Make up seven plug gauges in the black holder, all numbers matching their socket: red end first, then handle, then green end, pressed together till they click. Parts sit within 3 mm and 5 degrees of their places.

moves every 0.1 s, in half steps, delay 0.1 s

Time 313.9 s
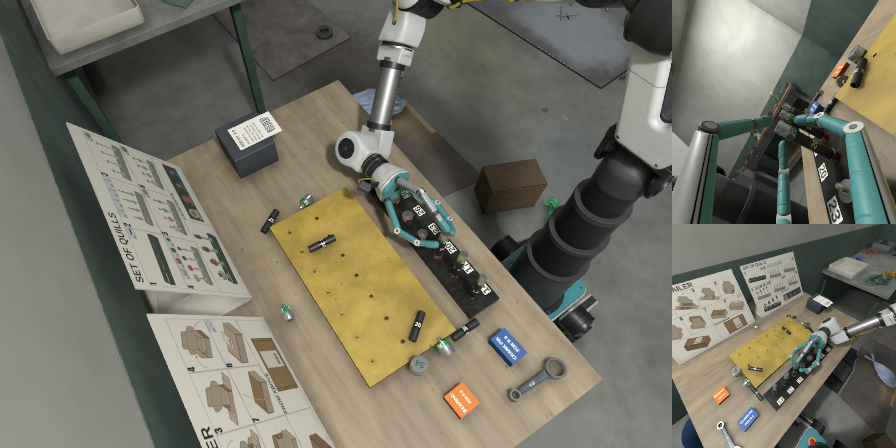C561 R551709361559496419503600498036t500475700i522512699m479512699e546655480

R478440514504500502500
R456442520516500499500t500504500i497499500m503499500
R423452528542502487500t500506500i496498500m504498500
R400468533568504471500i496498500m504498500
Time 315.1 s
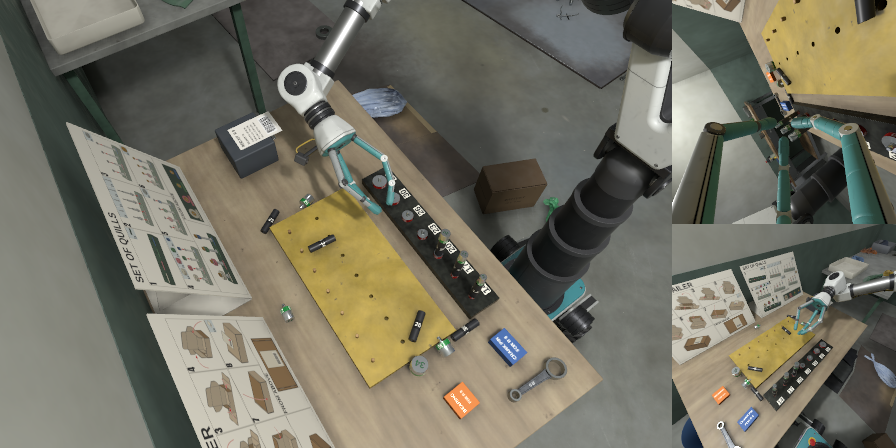C561 R516700373552546428562538569024t500481700i516509699m484509699e538631483

R420496521588572443500e477472480
R422498521585578445500e480480480
R422500521582582448500e481484479
R424502520579586451500e476482473
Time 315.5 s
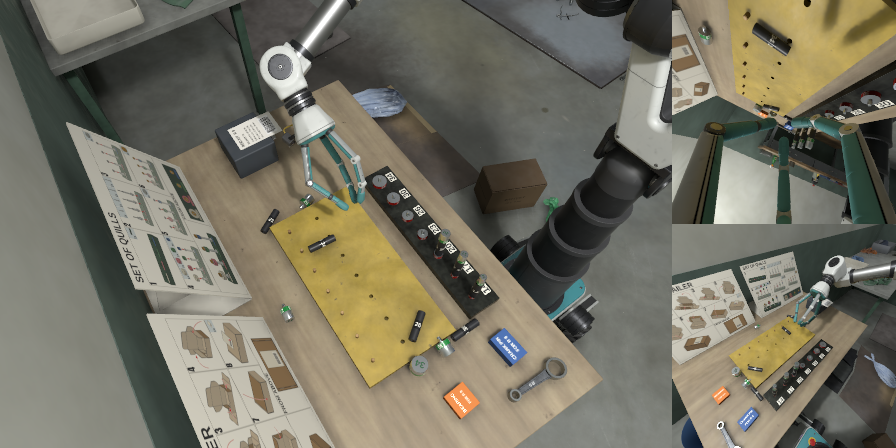C561 R502701377543564436588485544024t500481700i516509699m484509699e535627481

R425504519576592453500
R425506519573598456500
R428510519570602459500
R428512519567604461500
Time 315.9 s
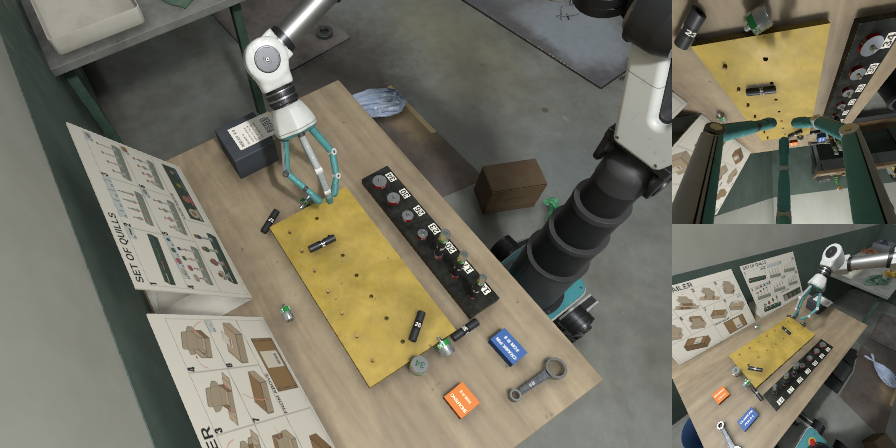C561 R489704381532579447587454485024t500481700i516509699m484509699e531624476

R430516517566608465500
R434522516564610470500
R435526515561614475500
R437534514559616479500
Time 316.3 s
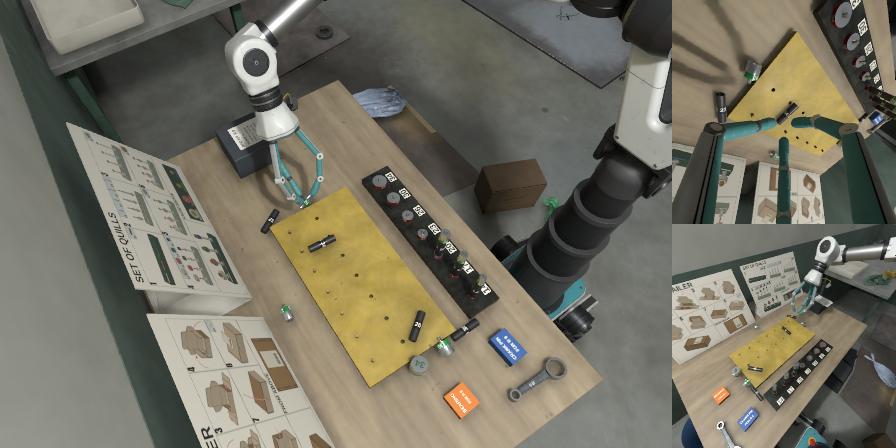C561 R477708385522590462550456426024t500481700i516509699m484509699e527622469

R436544512558616483500
R436554512556614488500e462496416
R438566512550604493500
R447572510543586497500
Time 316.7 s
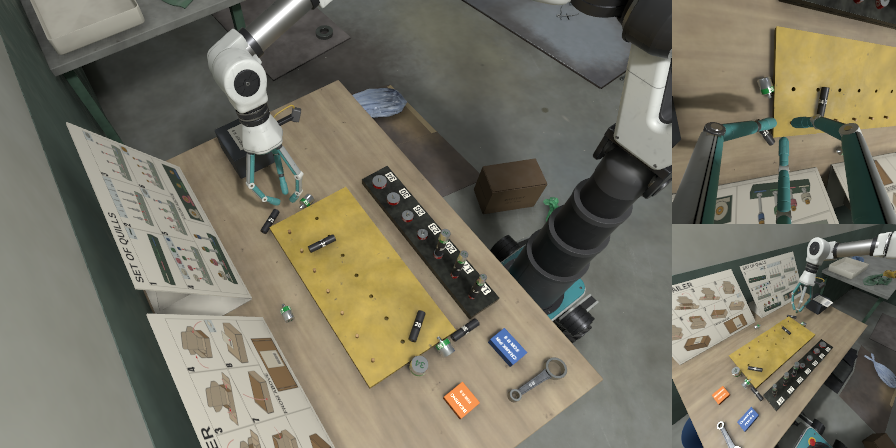C561 R466716388514597481490482402024t500481700i516509699m484509699e521621457

R464568508533560498500
R480556505523536498500
R491536502513518499500
hold
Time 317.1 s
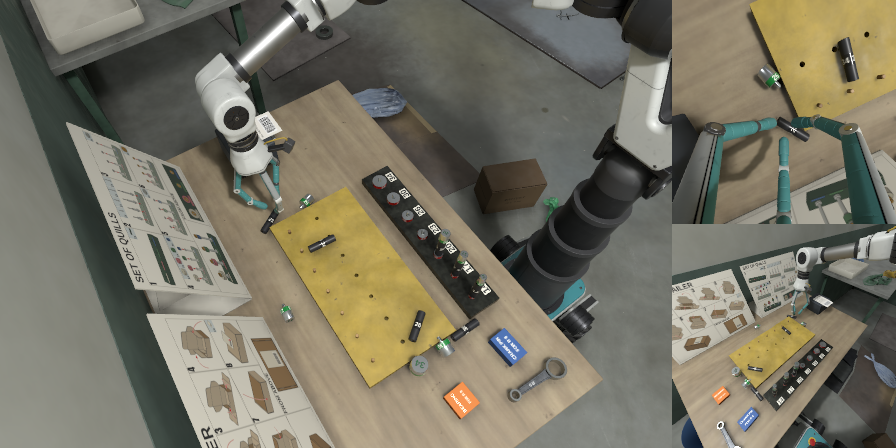C561 R459727390512599494458499409024t500481700i516509699m484509699e518625446

R503504500
hold
hold
hold
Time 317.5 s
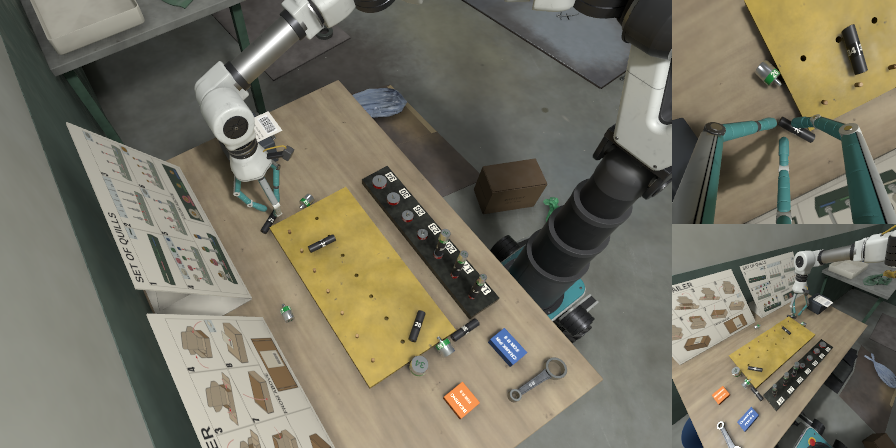C561 R459729391511599495457501410024t500481700i516509699m484509699e518625446

R504506499499500501500
R506516497
R507524499
R506524497
R506520497
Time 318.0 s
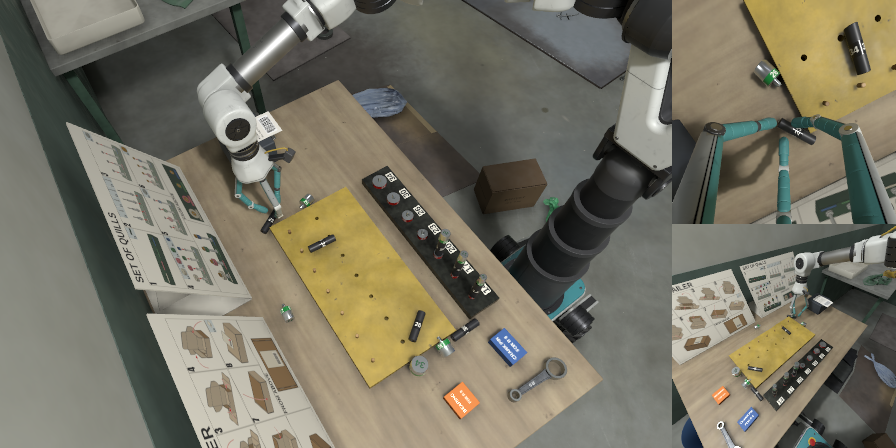C561 R459732390511599495457500410024t500481700i516509699m484509699e518627445

R506514497
hold
R504502499
hold
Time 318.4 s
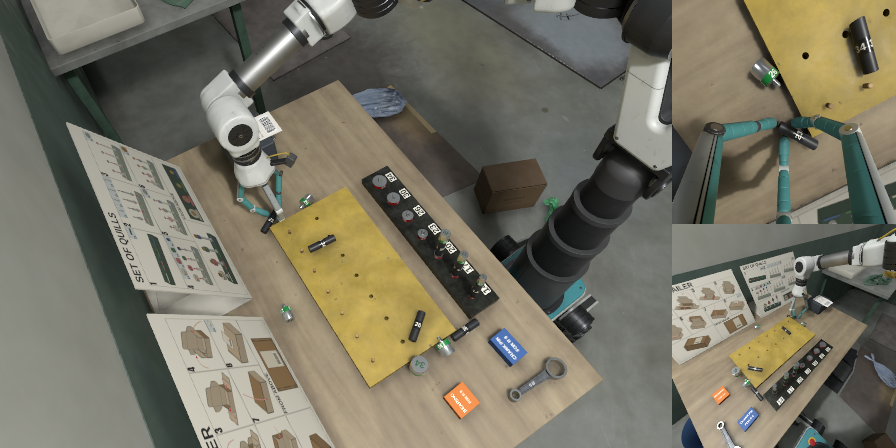C561 R459734390511599495457500410024t500481700i516509699m484509699e518628445

Rt500506500i496498500m504498500
hold
Rt500506500i496498500m504498500
Rt500506500i500501500m501500500
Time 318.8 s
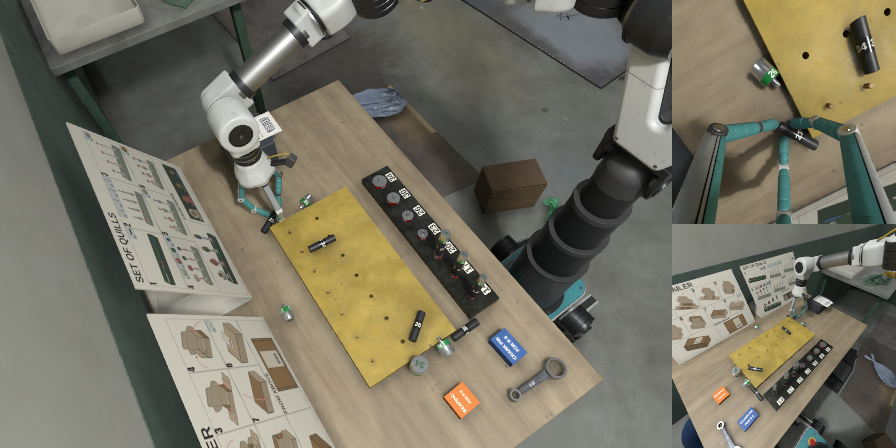C561 R459735390511599495457500410017t500486700i514508699m486508700e518628445

Rt500503499i497499499m503499499
Rt500505498i491495497m509495497
Rt500506497i487492495m513493495
Rt500505498i490494497m510495497
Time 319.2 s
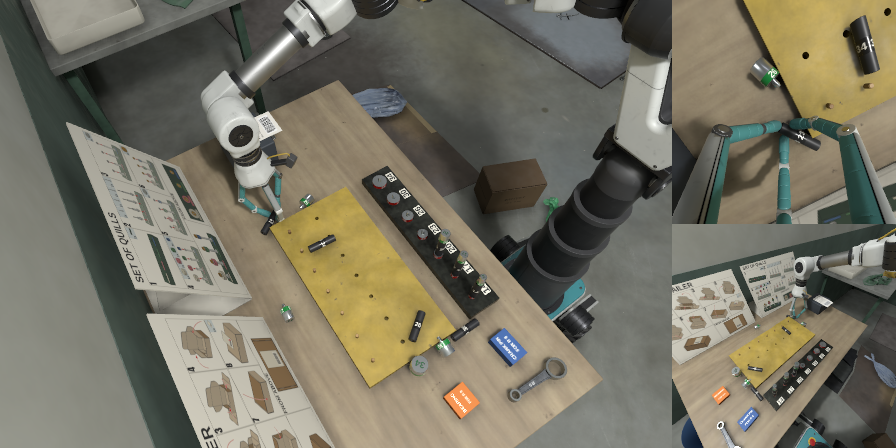C561 R459735390511599495457500410013t500490699i513507699m488507699e518628445

Ri490496497m509497497
hold
Ri490497497
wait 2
R503478500t500505498i489496496m511497496
R504458499499498501500i488496496m512497496
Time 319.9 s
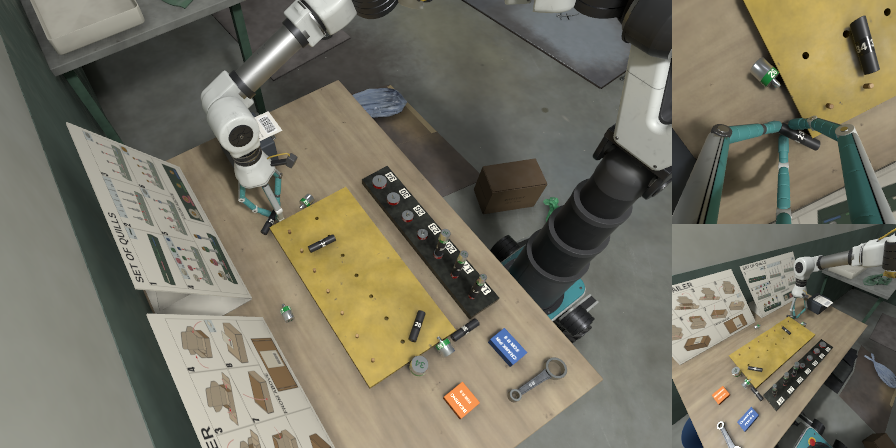C561 R459735390511599495457500410012t500490699i512507699m488506699e518628445

R510434499491492502500
R520420501481478503500m512496496
R537410502466450504500
R551406500454422506500i487495495m513496495
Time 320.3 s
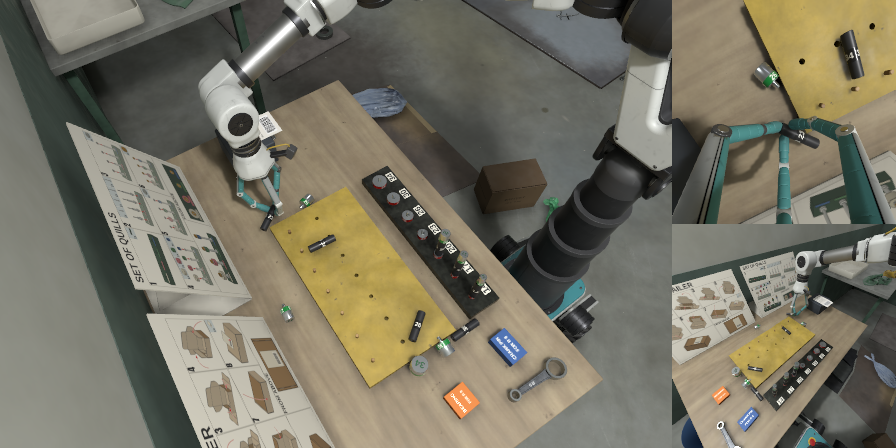C561 R461725390510599490463494407011t500491698i512507699m488507699e520623454

R561414496446402511500t500506498i485494494m515495494
R564426494442392517500t500507498i483494494m516494494
R564442494441388521500i482493493m517494493
R564452494440388526500m517494494e532506557
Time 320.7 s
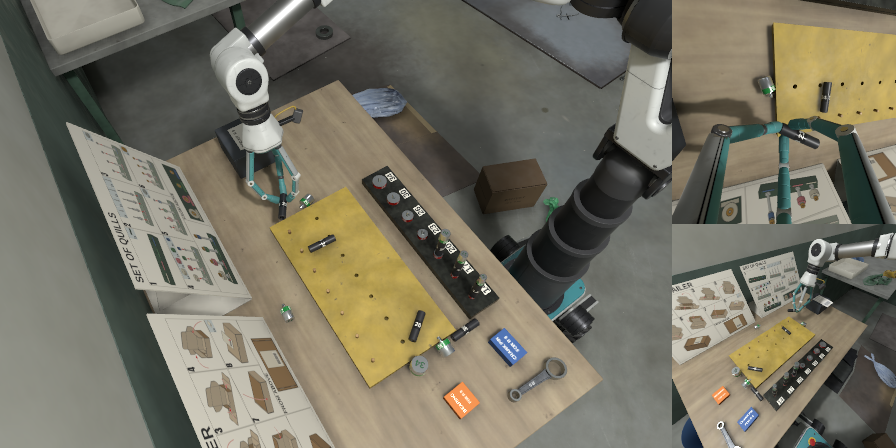C561 R470712388515594468514466407011t500492698i512507699m488507699e527622469

R567460494442388531500e531506550
R570466491441392536500
R573472488440394541500
R574478487438396545500
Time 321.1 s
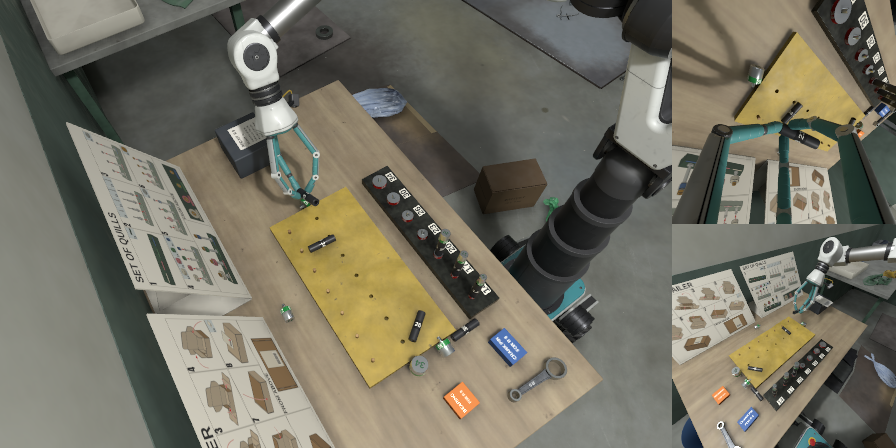C561 R481705386524584452568450447011t500492698i512507699m489507699e532623477

R574482487435398547500i482494493m518495494
R576486489434400549500
R577488487431404551500
R577490487428408551500
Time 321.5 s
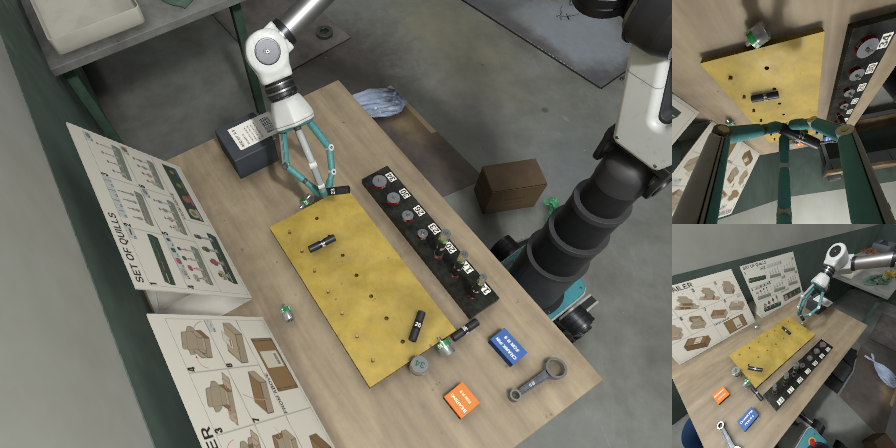C561 R493702383535573441593464510011t500492698i512507699m489507699e536626482

R579494486425414554500
R579498486422418557500
R579500486417424558500t500505498i482495493
R579502486415428560500
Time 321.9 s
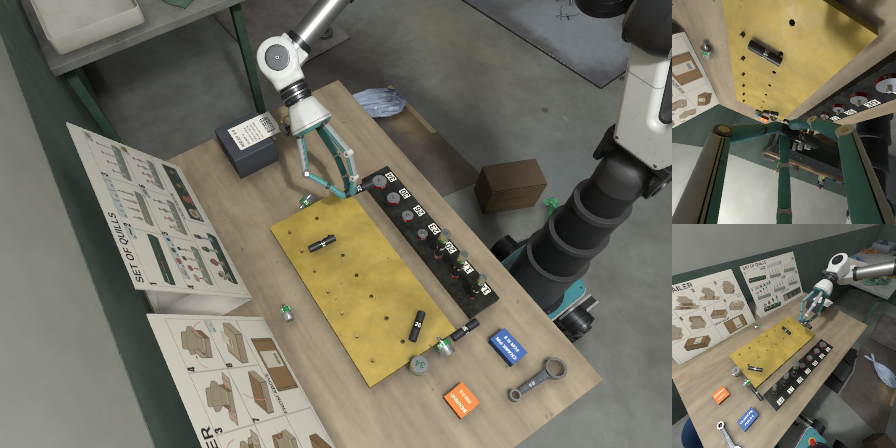C561 R506701380546559433580505559011t500492698i512507699m489507699e538629484

R582504486412436560500
R582506486410442562500
R583510485407450561500e511528503
R583512485403456563500e511532501
